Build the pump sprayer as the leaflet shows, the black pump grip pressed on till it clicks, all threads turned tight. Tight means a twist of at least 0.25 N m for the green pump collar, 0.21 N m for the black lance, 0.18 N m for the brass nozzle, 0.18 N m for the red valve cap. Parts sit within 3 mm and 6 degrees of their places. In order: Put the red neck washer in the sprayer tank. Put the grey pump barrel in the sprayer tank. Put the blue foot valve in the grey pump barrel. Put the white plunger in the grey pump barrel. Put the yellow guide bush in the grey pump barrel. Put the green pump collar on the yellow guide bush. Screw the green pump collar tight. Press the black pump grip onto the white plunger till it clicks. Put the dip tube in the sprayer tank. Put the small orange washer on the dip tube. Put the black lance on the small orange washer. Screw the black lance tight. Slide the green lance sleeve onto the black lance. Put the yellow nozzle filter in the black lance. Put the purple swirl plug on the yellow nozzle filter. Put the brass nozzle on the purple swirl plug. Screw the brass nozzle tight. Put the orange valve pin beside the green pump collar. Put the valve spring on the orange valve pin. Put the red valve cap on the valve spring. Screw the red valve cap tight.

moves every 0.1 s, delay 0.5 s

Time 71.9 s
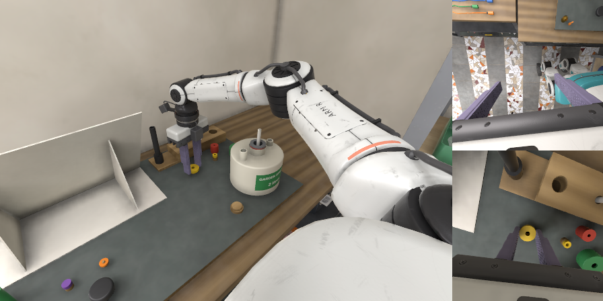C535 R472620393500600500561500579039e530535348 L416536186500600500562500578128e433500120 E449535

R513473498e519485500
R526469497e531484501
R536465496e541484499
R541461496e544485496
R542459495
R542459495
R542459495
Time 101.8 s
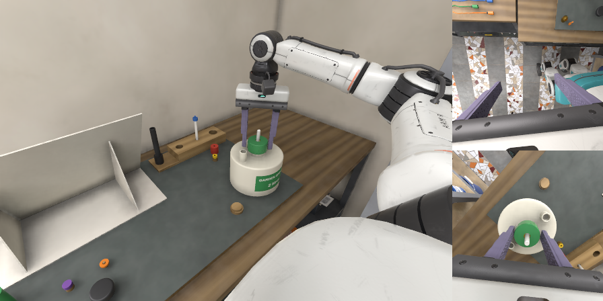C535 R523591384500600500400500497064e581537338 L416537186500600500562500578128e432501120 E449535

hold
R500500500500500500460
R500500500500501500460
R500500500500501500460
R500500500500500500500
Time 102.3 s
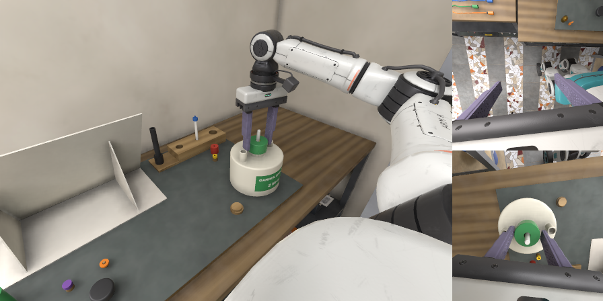C535 R523590384500600500411500455064e581537338 L416537186500600500562500578128e432501120 E449535

R499500500500500500460
R499500500500500500490
R499500500500501500490
R499502500500508500490
R499503500500518500500
R499503500500534500500
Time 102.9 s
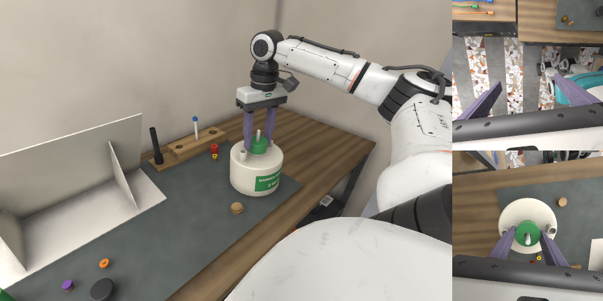C535 R523590384500600500411500455057e581537338 L415537186500600500562500578128e432501120 E449535

R499503500500548500500
R499503500500555500500
R499503500500556500500
R499503500500556500500
R499503500500556500500e501497499 Le501500500
R499503500500556500500
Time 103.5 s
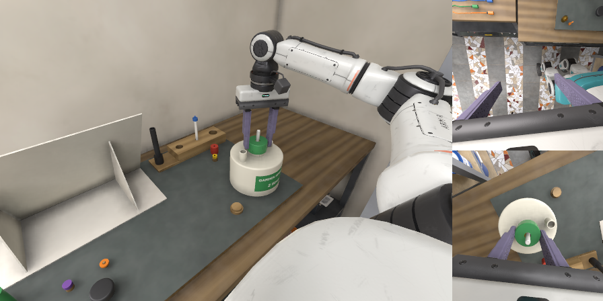C535 R523590384500600500400500491057e581537339 L415537186500600500562500578128e432501120 E449535

R499503500500557500500
R499503500500557500500
R499503500500556500500
R499503500500556500500
R499502500500556500500
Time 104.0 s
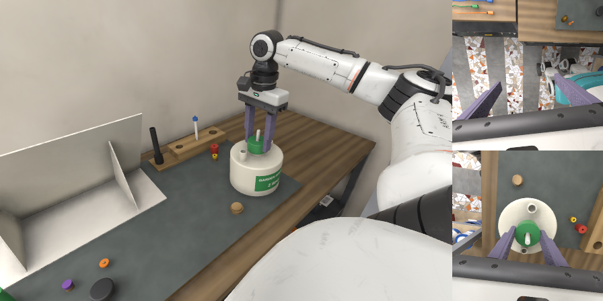C535 R523590384500600500441500581057e581537338 L415537186500600500562500578128e432501120 E449535

R499502500500556500500
R499502500500556500500
R499502500500557500500
R499502500500557500500
R499502500500556500500e500497499
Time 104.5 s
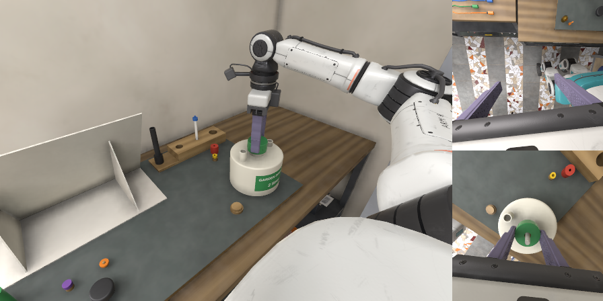C535 R523590384500600500541500591057e581537339 L415537186500600500562500578128e432501120 E449535

R499502500500556500500
R499502500500556500500
R499502500500556500500
R499502500500556500500
R499502500500556500500
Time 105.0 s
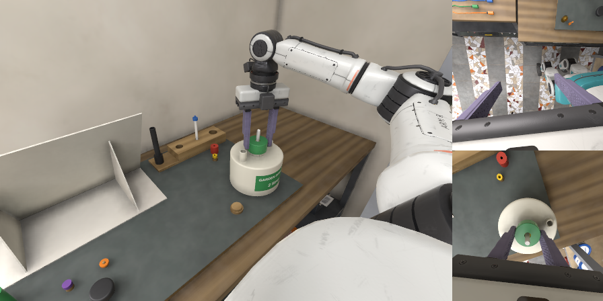C535 R523591384500600500599500510057e580537339 L416537186500600500562500578128e432501120 E449535

R499502500500556500500
R499502500500556500500
R499502500500556500500
R499502500500553500500
R499502500500533500500
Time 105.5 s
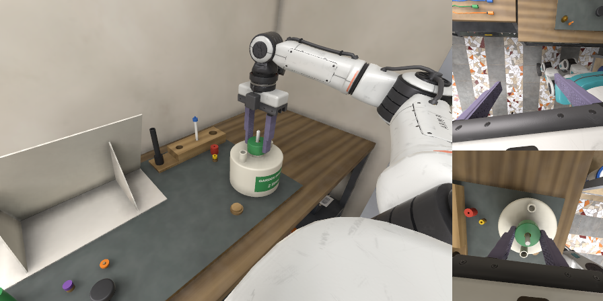C535 R523591384500600500559500419057e580537339 L415538186500600500562500578128e432501120 E449535

R499501500500512500500
hold
hold
R499501500500500500510
R499501500500500500507
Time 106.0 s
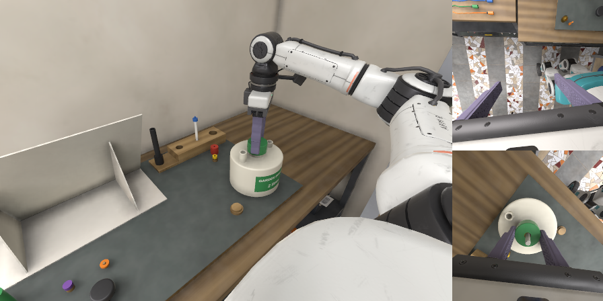C535 R523591384500600500465500406057e580538339 L415538186500600500562500578128e432501120 E449535

hold
hold
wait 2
R501500500500496500500
R501500500500479500500
R500500500500462500500
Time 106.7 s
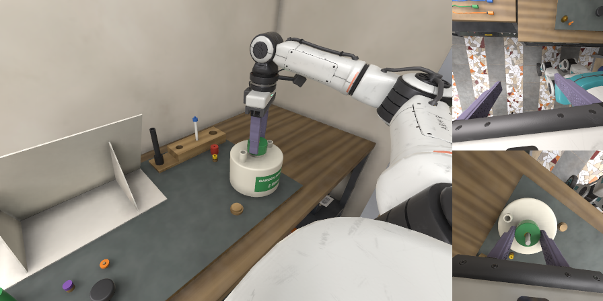C535 R523591384500600500461500408064e581538338 L415538186500600500562500578128e432501120 E449535

R500500500500454500500
R500500500500452500500
R500500500500451500500
R500501500500451500500
R500500500500451500500
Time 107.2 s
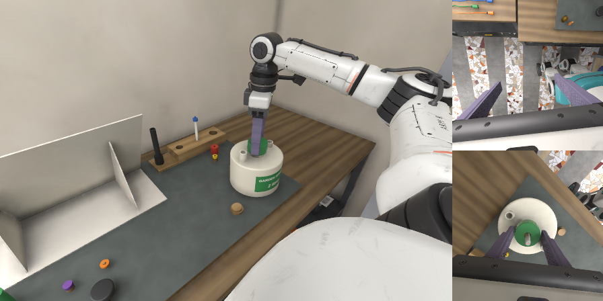C535 R523592384500600500490500401064e581538338 L416538186500600500562500578128e432501120 E449535

R500500500500452500500
R500500500500452500500
R500500500500451500500
R500500500500451500500
R500500500500452499500
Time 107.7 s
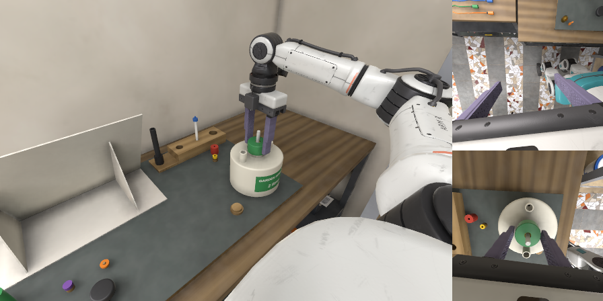C535 R523592384500600500566500425064e581538338 L416538186500600500562500578128e432501120 E449535

R500500500500452500500
R500500500500453500500
R501500500500463500500
R500499500500476500500
R500499500500488500500
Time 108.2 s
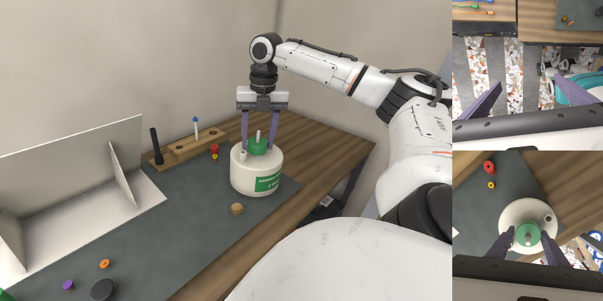C535 R523592384500600500600500506064e580539339 L416538186500600500562500578128e432501120 E449535

hold
hold
R500500500500501500460
R500500500500500500460
R500500500500500500460
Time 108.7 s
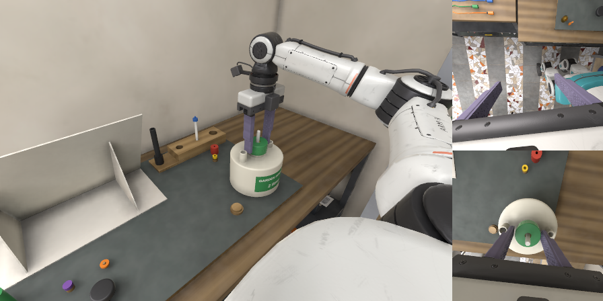C535 R523591384500600500575500566064e580539339 L416538186500600500562500578128e432501120 E449535

R499500500500500500460
R499501500500502500490
R499504500500508500490
R500508500500517500490
R499509500500531500500e502498499
R499509500500544500500
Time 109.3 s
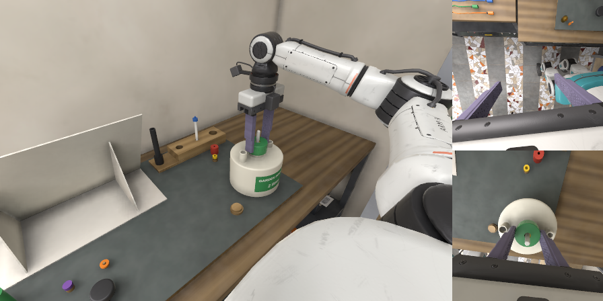C535 R523591384500600500574500567057e580539338 L415538186500600500562500578128e432501120 E449535

R499509500500549500500
R499509499500550500500
R499509499499550500500
R499509499499550500500
R499509499499550500500
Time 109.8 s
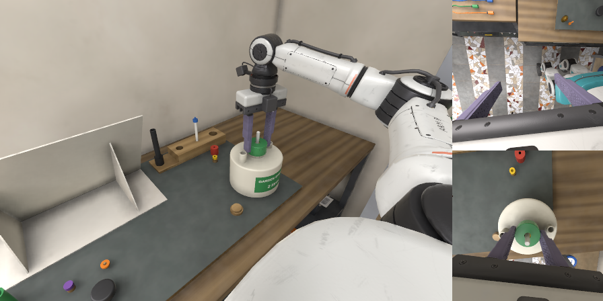C535 R523593385500600500593500538057e580539339 L415539186500600500562500578128e432502120 E449535

R499509499499550500500
R499509499499550501500
R499509500499546501500
R499508500499529501500
R499508500500511500500
